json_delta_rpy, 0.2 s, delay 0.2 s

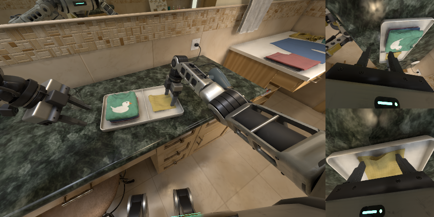R 589 -96 22, -4 19 -98, -98 -21 0, 87. L 381 231 167, 21 -41 -89, 97 -3 25, 49. Base. Head -6 48. Camera 118 -8 462, 67 -7 -74, -10 -99 0

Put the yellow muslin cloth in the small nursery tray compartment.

{"right": {"position": {"x": 1.4, "y": 0.1, "z": 1.0}, "grip": 0.82}}
